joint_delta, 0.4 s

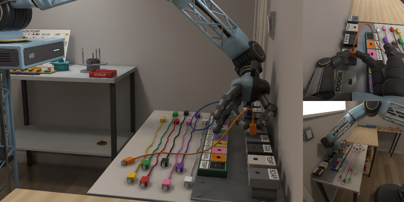R joints 11 70 24 69 96 -80 45, 892 -202 95, 1 -83 -56, -100 -1 -1, 13, tips 0 -21 176, 30 95 176, 0 15 178, -30 95 176. Torso joints 596. Base. Camera 799 -1277 394, -17 96 -22, 98 17 0

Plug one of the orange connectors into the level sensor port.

R500502500498500501500487t500507498i500499500m500490496r500500500
